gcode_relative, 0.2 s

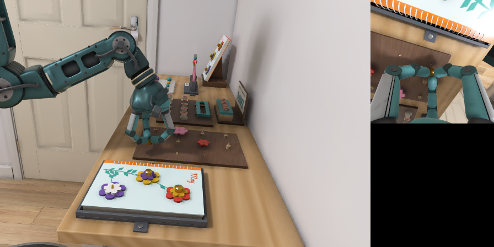R 417 22 32, 1 0 -100, -93 36 0, 10, tips 0 -15 136, 11 6 137, -11 6 137. Camera 407 -625 371, 14 91 -40, 99 -12 9

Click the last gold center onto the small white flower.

G91 G1 X-9.9 Y-27.9 Z10.8 A0.1 B0.4 C-4.5 S0.0
